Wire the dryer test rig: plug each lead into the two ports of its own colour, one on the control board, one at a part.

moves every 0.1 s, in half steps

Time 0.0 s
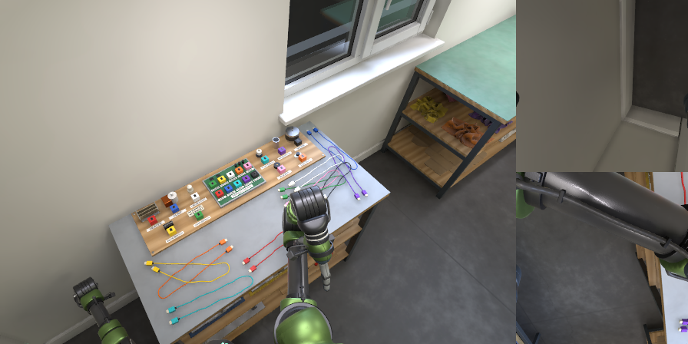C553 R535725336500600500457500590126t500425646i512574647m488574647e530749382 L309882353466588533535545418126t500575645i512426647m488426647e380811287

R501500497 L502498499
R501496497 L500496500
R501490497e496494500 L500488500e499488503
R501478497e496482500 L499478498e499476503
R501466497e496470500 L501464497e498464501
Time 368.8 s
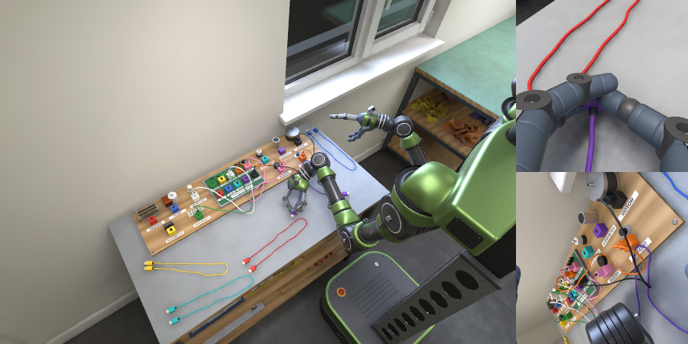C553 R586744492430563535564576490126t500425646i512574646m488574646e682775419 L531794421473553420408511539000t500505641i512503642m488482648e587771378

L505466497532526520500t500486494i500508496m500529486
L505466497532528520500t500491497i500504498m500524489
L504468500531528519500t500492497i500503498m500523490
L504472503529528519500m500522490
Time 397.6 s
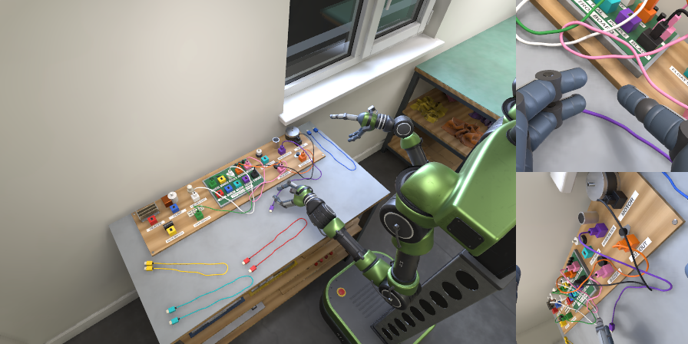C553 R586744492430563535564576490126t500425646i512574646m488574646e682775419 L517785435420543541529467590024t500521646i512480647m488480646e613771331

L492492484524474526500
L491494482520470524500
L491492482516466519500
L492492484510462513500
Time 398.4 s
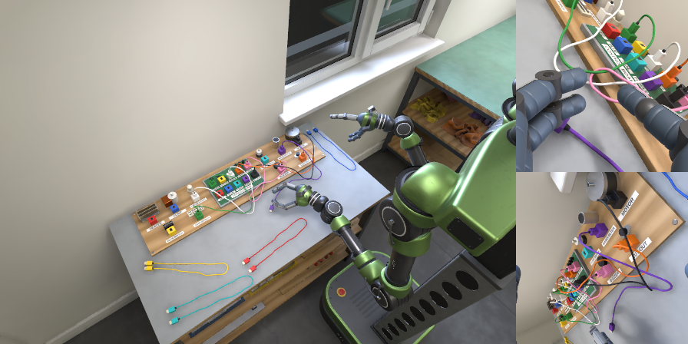C553 R586745492430563535564576490126t500425646i512574646m488574646e681775419 L514782430403523509498459591024t500521646i512480647m488480646e605773331

L497492495489460490500
L496490497487462486500
L497490499486462484500
L497490499483464484500
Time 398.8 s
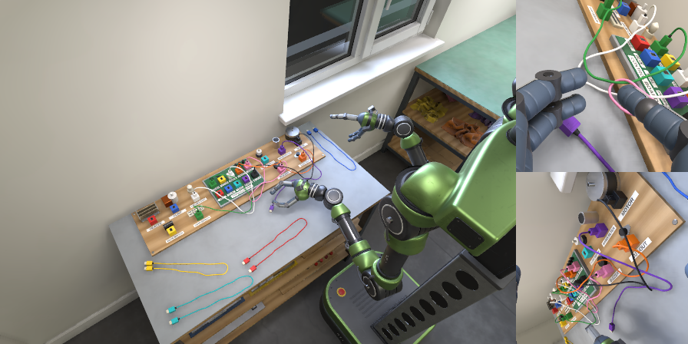C553 R586744492430563535564576490126t500425646i512574646m488574646e682775419 L513781429406530485475466591024t500521646i512480647m488480646e599775340

L497490499483464484500
L496490500484466481500
L494490501484466481500
L494490501483468479500
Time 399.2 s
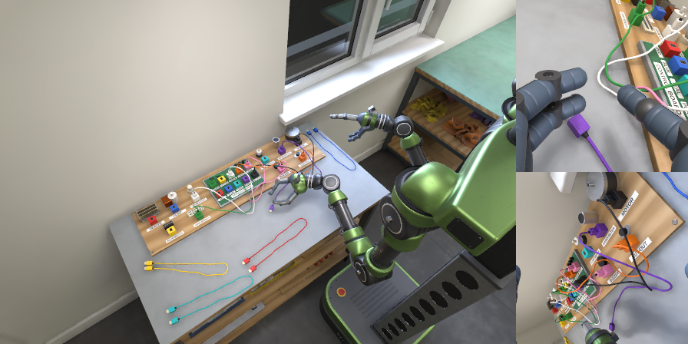C553 R586745492430563535564576490126t500425646i512574646m488574646e682775419 L512780428414537464454479586024t500521646i512480647m488480646e595775352

L494492501483468479500
L494494501484468476500
L492498502484468476500
L492498502483470477500
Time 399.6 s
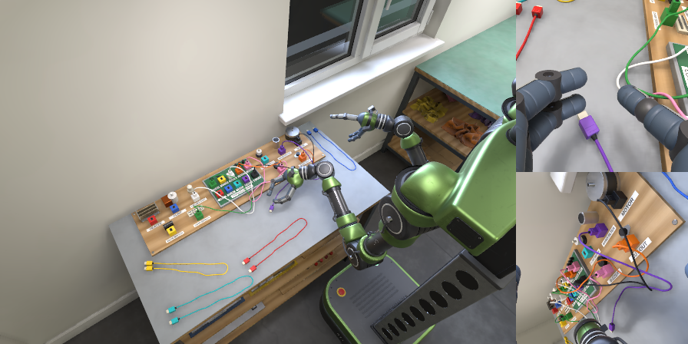C553 R586744492430563535564576490126t500425646i512574646m488574646e682775419 L511779428428542445437494577024t500521646i512480647m488480646e590774365

L492500502482470475500
L494500501480472476500
L494502501483472477500
L496500502483476479500
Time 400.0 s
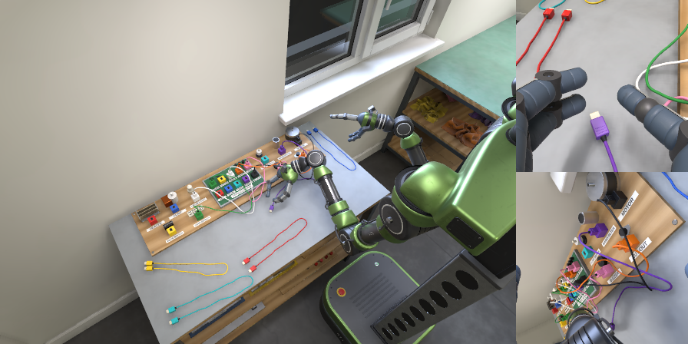C553 R586745492430563535564576490126t500425646i512574646m488574646e682775419 L510780428445544429425512565024t500521646i512480647m488480646e585771377

L498500501487480482500
L500498500490486487500
L499498498493490490500
L499498498496494495500
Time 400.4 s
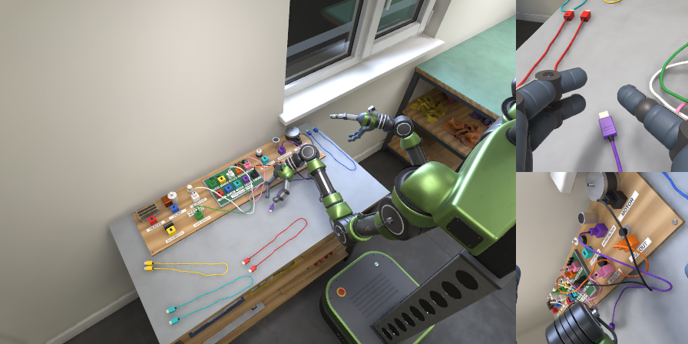C553 R586745492430563535564576490126t500425646i512574646m488574646e682775419 L510780428456543421421523556024t500521646i512480647m488480646e581768384

hold
L502498499
L502498499
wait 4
L501500497
hold
hold
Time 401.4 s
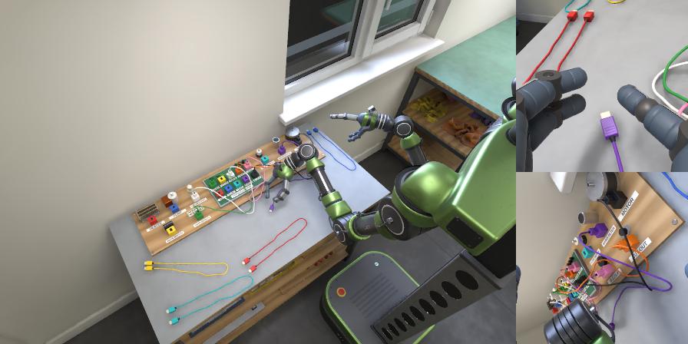C553 R586745492430563535564576490126t500425646i512574646m488574646e682775419 L510780428458542420420524555024t500521646i512480647m488480646e581768385

hold
L501522497
L501544497
L500564496
L500566496502502499500
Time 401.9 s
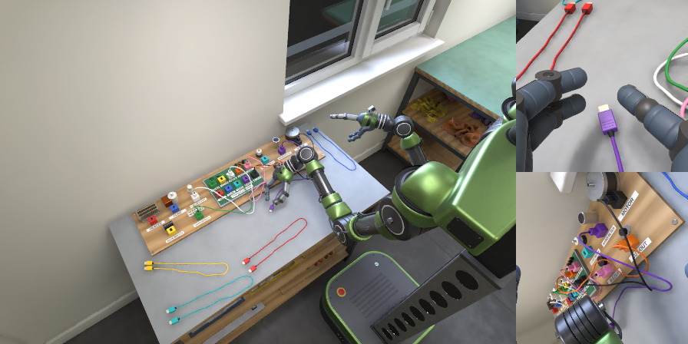C553 R586744492430563535564576490126t500425646i512574646m488574646e682775419 L510786428458542420420524555024t500521646i512480647m488480646e581768384

L500560496
L501548497
L502534499
L502524499
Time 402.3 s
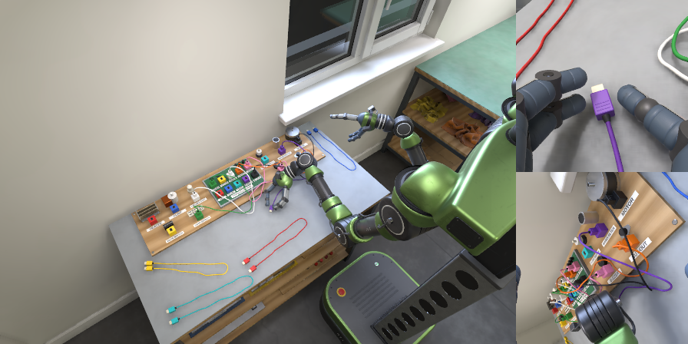C553 R586744492430563535564576490126t500425646i512574646m488574646e682775419 L510795428457543420420524556024t500521646i512480647m488480646e582769383

L502516499500500500500
hold
L500504500
hold
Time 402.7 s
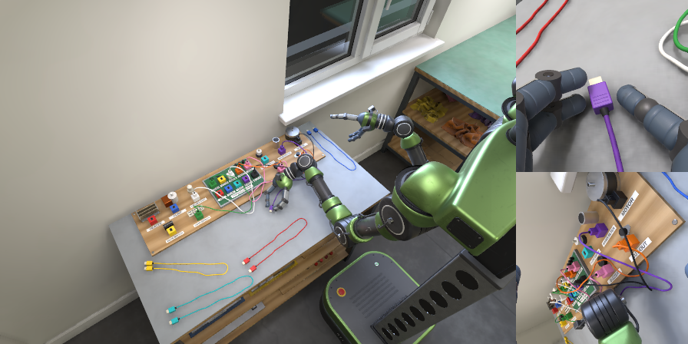C553 R586744492430563535564576490126t500425646i512574646m488574646e682775419 L510797428457542420420524556023t500520645i512480647m488480646e582769383

hold
Lt500496500i500504500m500503500
Li500505500m500504500
Lt500495500
L501502497t500495500i500505500m500505500
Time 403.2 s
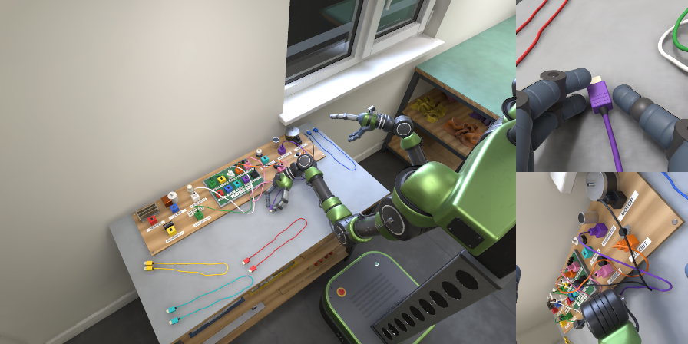C553 R586745492430563535564576490126t500425646i512574646m488574646e682775419 L510797428457542420420524556017t500517645i512484647m488480647e582769383

Lt500495500i500505500m500506500
Lt500495500i500505500
Lt500495500i500505500m500507499
Lt500495500i500505500m500508499
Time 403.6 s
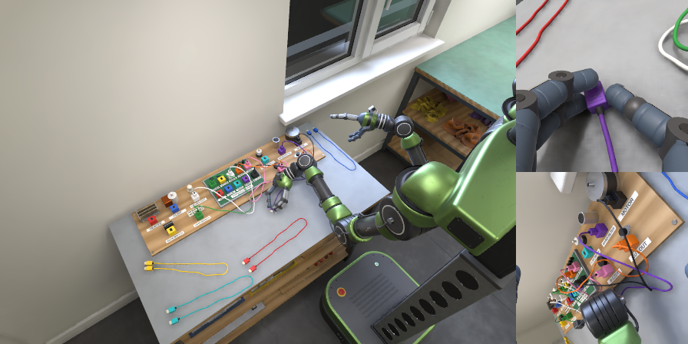C553 R586744492430563535564576490126t500425646i512574646m488574646e682775419 L510797428457542420420524556009t500511646i512489647m488481648e582769383

Lt500501500i500505500m500503499
Lt500501500i500505500
Lt500491496i500505497m500510496
Lt500476487i500515491m500522491
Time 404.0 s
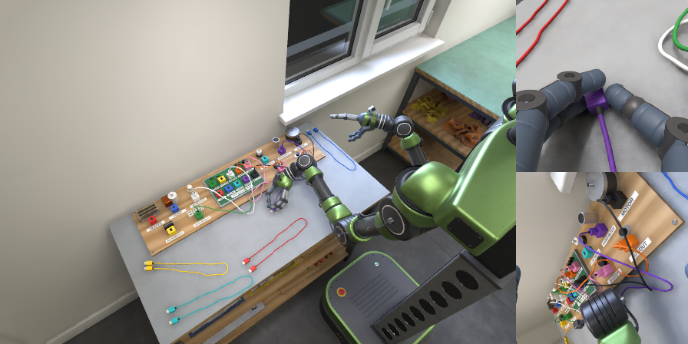C553 R586744492430563535564576490126t500425646i512574646m488574646e682775419 L510797428457543420420524556005t500510645i512495646m488481648e581769383

Lt500466476i500524484m500533484
Lt500467476i500523485m500537481
Lt500470478i500520487m500538480
Lt500472480
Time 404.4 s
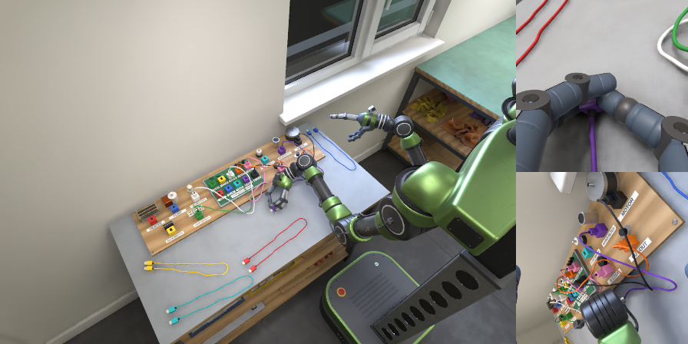C553 R586745492430563535564576490126t500425646i512574646m488574646e682775419 L510797428457543420421524556000t500503642i512502641m488480648e581769383

Lt500472481i500518489m500539479
hold
hold
L502494495504502505500
L502484495511504508500
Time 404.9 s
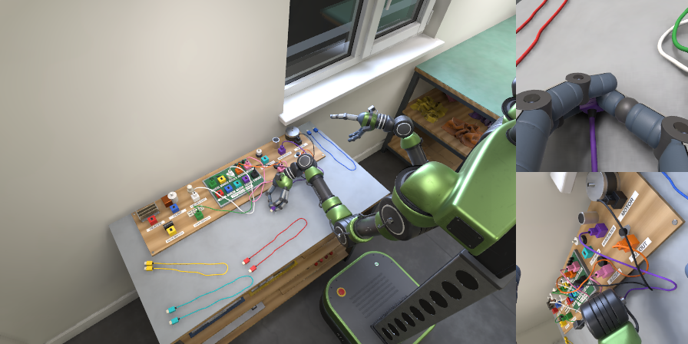C553 R586745492430563535564576490126t500425646i512574646m488574646e682775419 L510797428456543421421523556000t500504642i512502642m488481648e582769383

L505468491517508516500
L506452490523510520500t500477486i500514491m500536481
L509442487525512526500t500482490i500510494m500532485
L509436487528514527500t500487494i500506497m500527488
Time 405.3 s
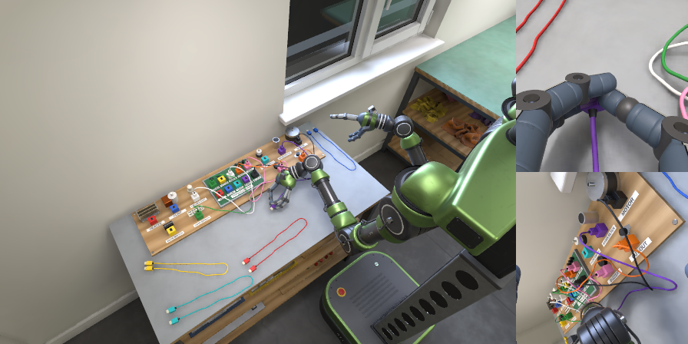C553 R586744492430563535564576490126t500425646i512574646m488574646e682775419 L511789427447547430422506563000t500504642i512502642m488481648e585772376

L508434483529514528500t500490497i500503499m500524490
L508436483529516528500t500486494i500507497m500526488
L506440484528516527500t500481490i500510494m500529486
L504444485528518527500t500477486i500513492m500531484
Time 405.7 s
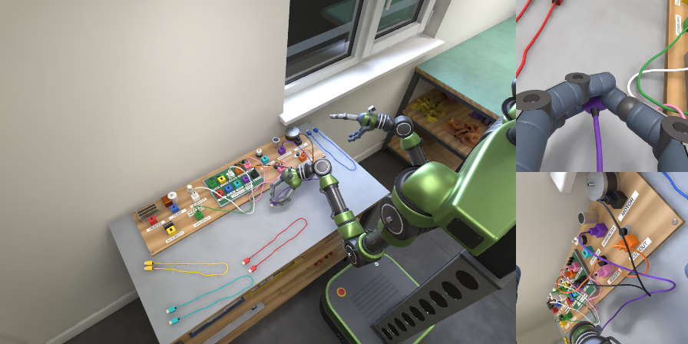C553 R586744492430563535564576490126t500425646i512574646m488574646e682775419 L511779425433549444430482569000t500506644i512501643m488482648e590774366

L501450488527520525500
L499458494527522525500t500483491i500508495m500527487
L496468500526524523500t500482490i500509495m500529486
L493476503526526523500t500485493i500506497m500526488
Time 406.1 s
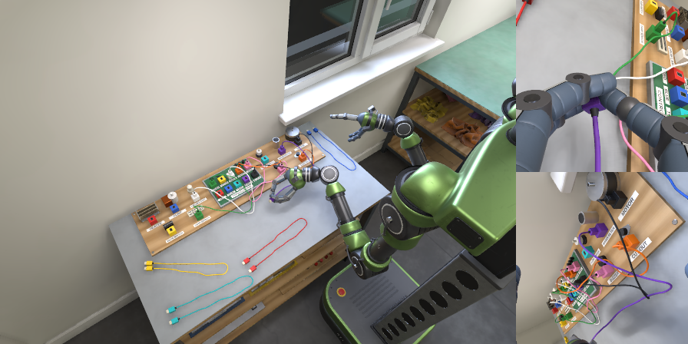C553 R586744492430563535564576490126t500425646i512574646m488574646e682775419 L511772424420546461443462573000t500505644i512502642m488481648e593775356

L490482507526526523500t500489495i500503498m500523490
L489484510526526523500
L486486513525528524500
L486486513524528522500
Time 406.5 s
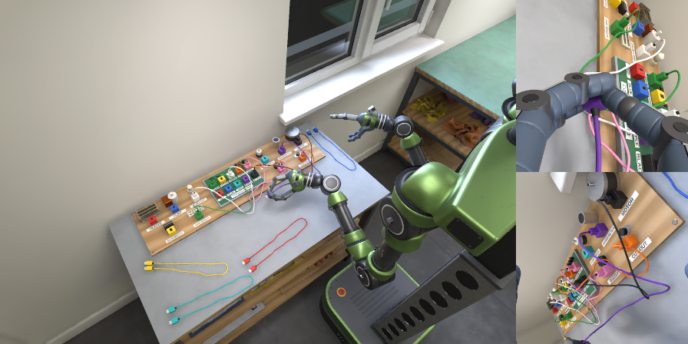C553 R586744492430563535564576490126t500425646i512574646m488574646e682775419 L508769427410539481460444573000t500506644i512501643m488482648e597775347

L484484514525530519500
L484482514524530518500
L483478515524532518500
L481474516522534514500
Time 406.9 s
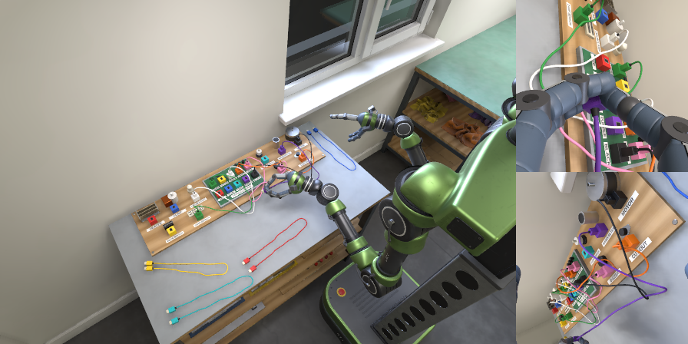C553 R586744492430563535564576490126t500425646i512574646m488574646e682775419 L505766430405531503480431569000t500506644i512501643m488482648e600775341

L477472517522536509500
L475468516522538505500
L470466516521538501500
L468466517519538498500
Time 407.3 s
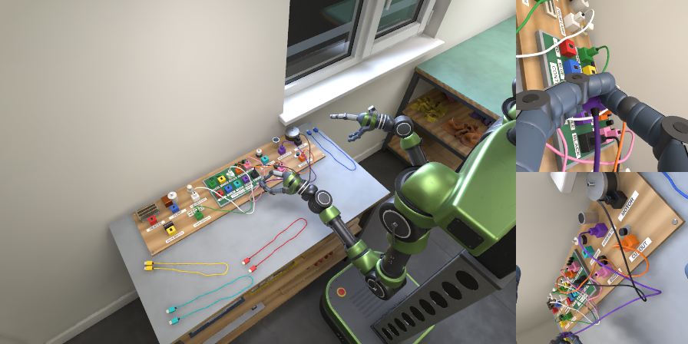C553 R586744492430563535564576490126t500425646i512574646m488574646e682775419 L500761434407526527496422563000t500506644i512501643m488482648e603774339

L466466518516538492500
L468464517515540490500
L469462519514540487500
L472462520511540486500
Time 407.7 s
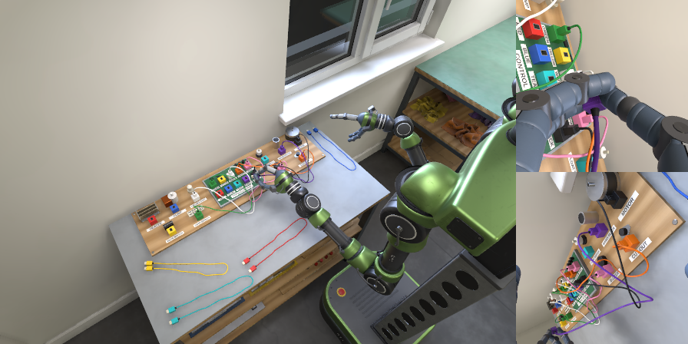C553 R586744492430563535564576490126t500425646i512574646m488574646e682775419 L495755438418528550505417555000t500506644i512501643m488482648e603775344

L473468522505540482500
L471474523500538480500
L469482523493536477500
L467490524488532475500
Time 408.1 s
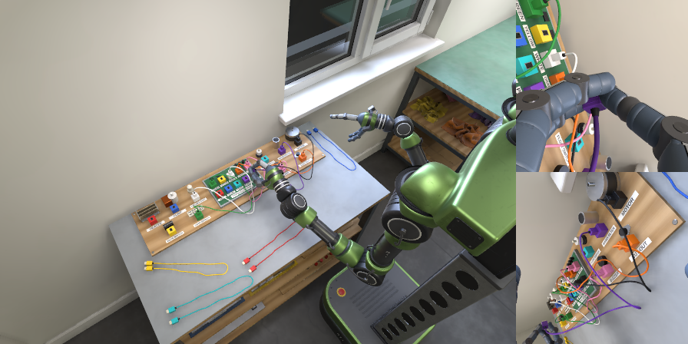C553 R586744492430563535564576490126t500425646i512574646m488574646e682775419 L490751443434537566507416554000t500506644i512501643m488482648e595775351

L465496525485528472500
L464500526481524469500t500489496m500524489
L464502526478520468500t500487494i500506497m500525488
L464504528477518466500t500489495i500504498m500524489
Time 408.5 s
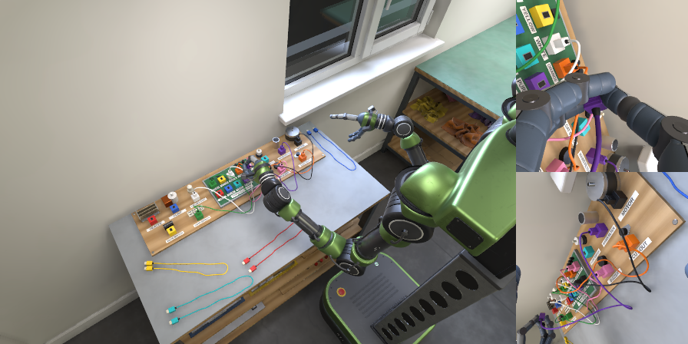C553 R586744492430563535564576490126t500425646i512574646m488574646e682775419 L484752447452555569501422563000t500507645i512501642m488482647e580774360

L467506529477518466500t500484492i500507496m500526487
L472508529477516466500t500481489i500510494m500529485
L478510528477516466500t500477486i500512492m500531483
L482512526476516467500t500478487i500511493
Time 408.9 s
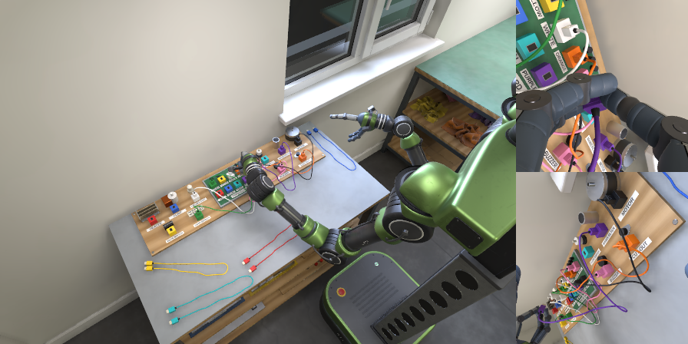C553 R586744492431563535564576490126t500425646i512574646m488574646e682775419 L479754452471571564493431573000t500506644i512503641m488482647e565769367

L487514524476516467500m500532483
L488518521476516467500t500484492i500507496m500528486
L492524517476516467500t500486493i500505497m500526487
L493528514474516468500t500488494i500504498m500525488
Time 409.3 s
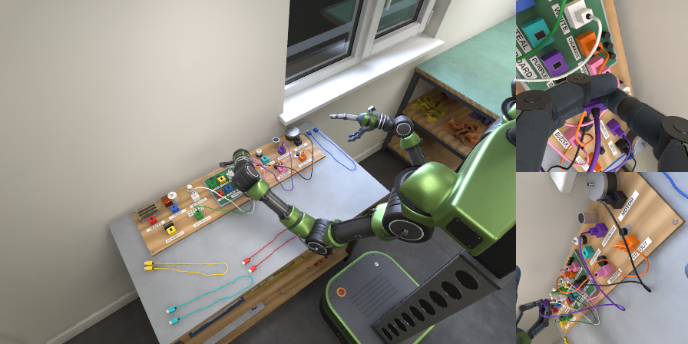C553 R586744492431563535564576490126t500425646i512574646m488574646e682775419 L478758456492583555488445582000t500506644i512502642m488482647e553762374

L495532513474514468500t500489496i500502499m500523490
L497536512474512468500t500489495m500523489
L498542510474512468500
L497546508472510469500i500503498
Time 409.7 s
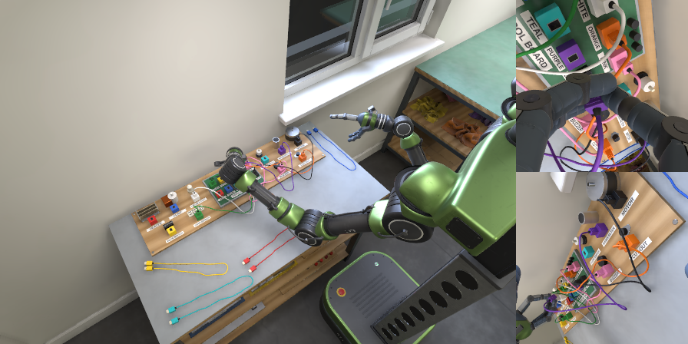C553 R586744492431563535564576490126t500425646i512574646m488574646e682775419 L477765458513590541486461591000t500507645i512502642m488483647e544755379

L497550508472510469500t500488494m500522490
L499550507474508468500t500486493i500505497m500524489
L503548505477508471500t500482491i500507496m500527487
L505542506479506474500t500478488i500510494m500530485
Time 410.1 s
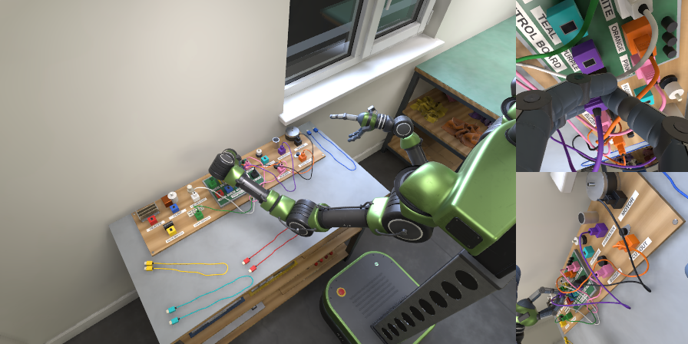C553 R586745492431563535564576490126t500425646i512574646m488574646e682775419 L477774459531591526485477596000t500507645i512503642m488483647e536747384

L510532506484506481500t500482491i500507496m500527487
L512522506487504486500t500488495i500503499m500523490
L510512502i500502499
Lt500483491m500518494
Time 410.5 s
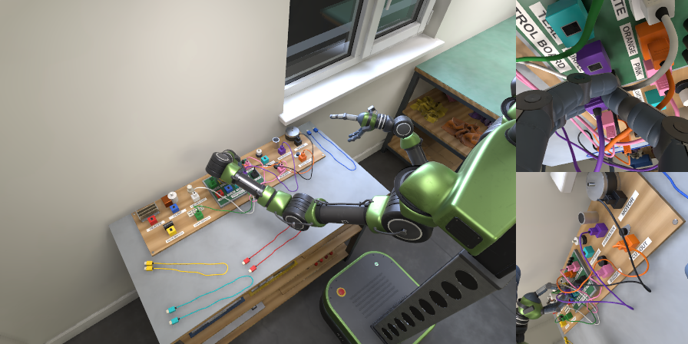C553 R586744492431563535564576490126t500425646i512574646m488574646e682775419 L479778459539590519486486598000t500507645i512502642m488483647e533742388

L504500500499500498500i500503498
hold
hold
hold
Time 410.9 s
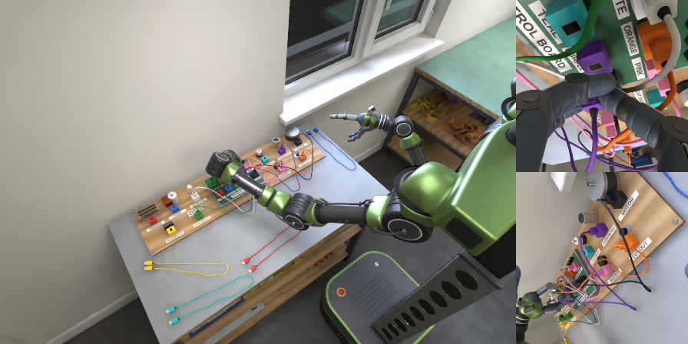C553 R586745492431563535564576490126t500425646i512574646m488574646e682775419 L479779459540590519486486598000t500505644i512501642m488481648e533742388

hold
L496506502500506491500
L495512503499510483500
L498512505499510483500
L506506508
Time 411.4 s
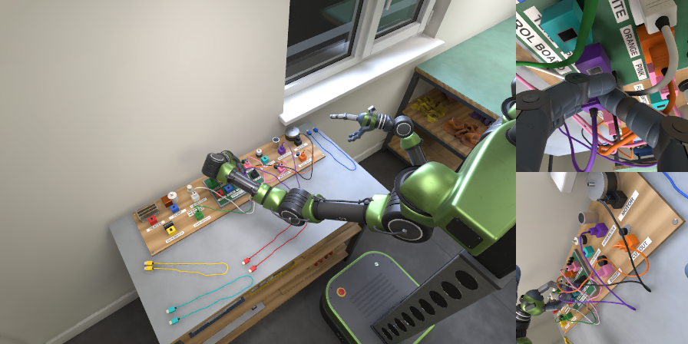C553 R586744492431563535564576490126t500425646i512574646m488574646e682775419 L478780460547587517489487599000t500505644i512501642m488481648e529736390

hold
hold
hold
hold
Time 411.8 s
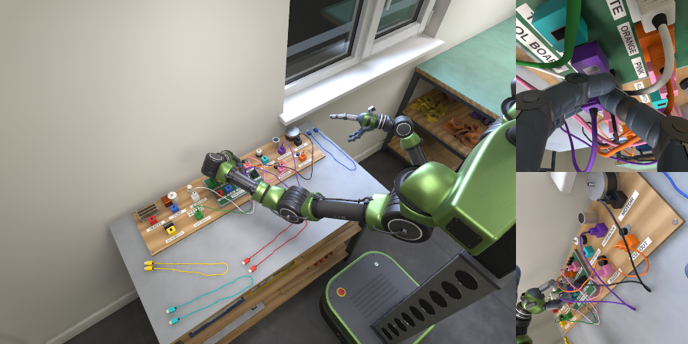C553 R586744492431563535564576490126t500425646i512574646m488574646e682775419 L479781461548586516490488599000t500505644i512501642m488481648e528735390

hold
hold
L504498500
L504496500
hold
L504496500
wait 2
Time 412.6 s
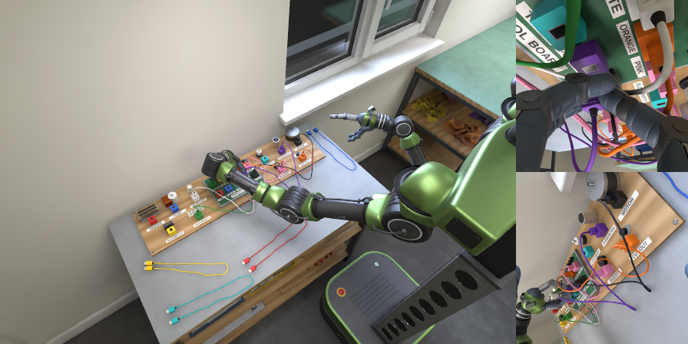C553 R586744492431563535564576490126t500425646i512574646m488574646e682775419 L479780461548586516490488599000t500505644i512501642m488481648e528735390

hold
L504502498497504499500
L504506498497506499500
L504508498497506499500
L504510498
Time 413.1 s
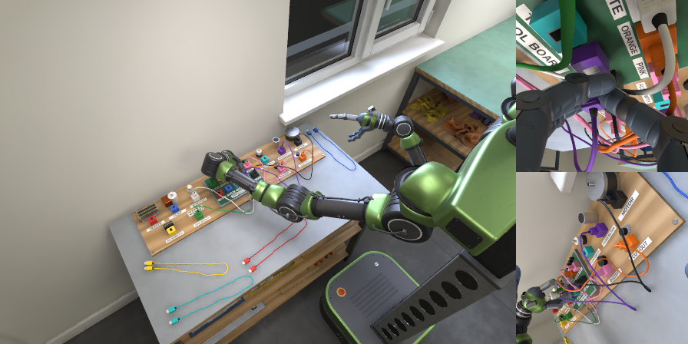C553 R586744492431563535564576490126t500425646i512574646m488574646e682775419 L479781461549586514492489599000t500505644i512501642m488481648e528733391

L504510498
L504510498
L502508499
L502508499
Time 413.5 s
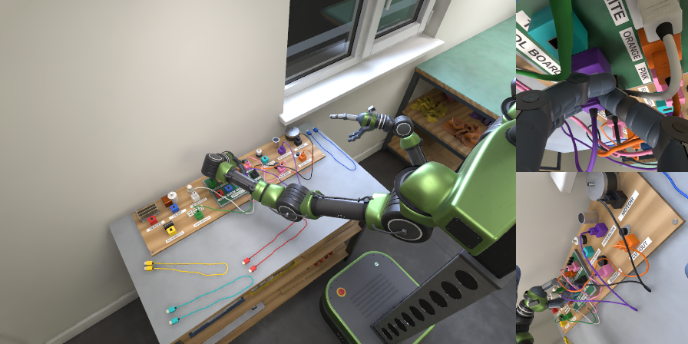C553 R586744492431563535564576490126t500425646i512574646m488574646e682775419 L479783461549586513492489599000t500505644i512501642m488481648e527733392

Lt500481489i500507496m500524490
L504506498t500478486i500510494m500527488
Lt500475484i500513493m500530487
Lt500472481i500515491m500533484
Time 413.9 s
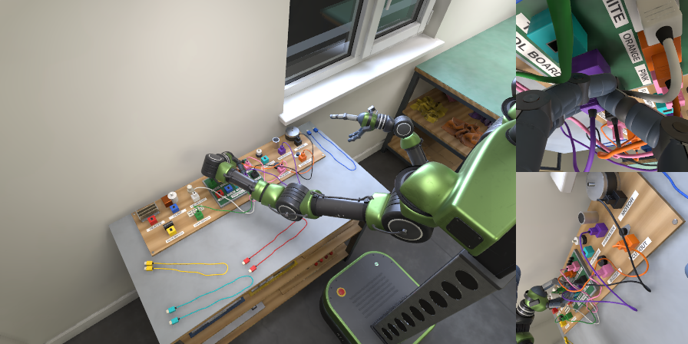C553 R586744492430563535564576490126t500425646i512574646m488574646e682775419 L479784461549586513493489599000t500504643i512502641m488481648e527732392

Lt500470478i500517490m500536482
Lt500469476i500518489m500537481
L504506498i500517489
L502510499501500497500t500470477
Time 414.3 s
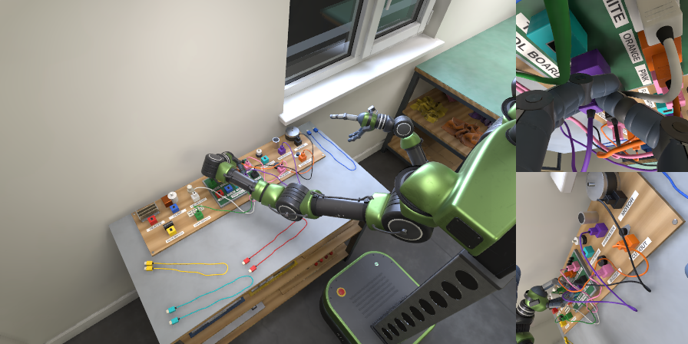C553 R586744492430563535564576490126t500425646i512574646m488574646e682775419 L479784461549586513493489599000t500503642i512504641m488480648e527732392

L502512499497500499500
L504512500492500506500
L508512503487500515500
L510514502485500520500
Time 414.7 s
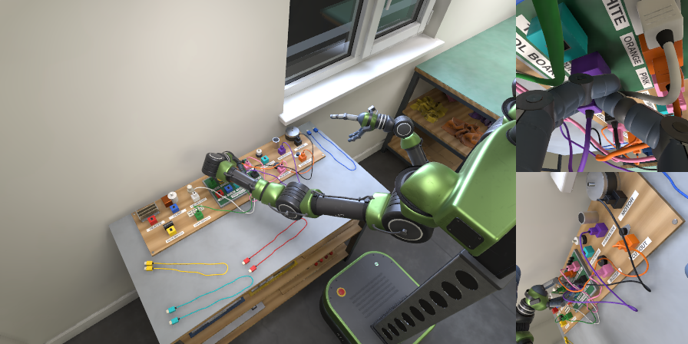C553 R586744492430563535564576490126t500425646i512574646m488574646e682775419 L479784461547587511493492599000t500502641i512504641m488480648e527732393

L510514502488500517500
L506514499
L503516496501500497500
L497518495510500484500
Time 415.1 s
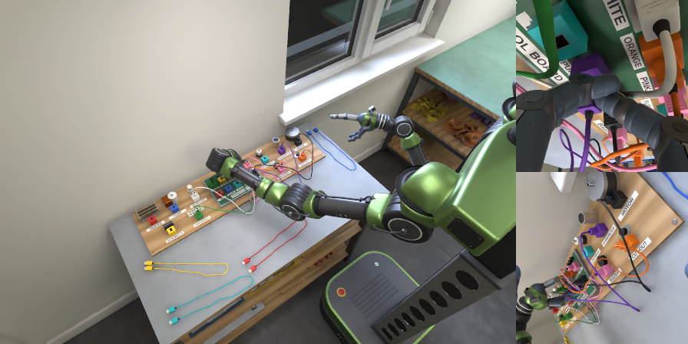C553 R586744492430563535564576490126t500425646i512574646m488574646e682775419 L480785462542591507493496600000t500502641i512504641m488480648e530735393

L497518493514500478500
L497518493514500478500
L499516494510500484500
L500512496504500494500
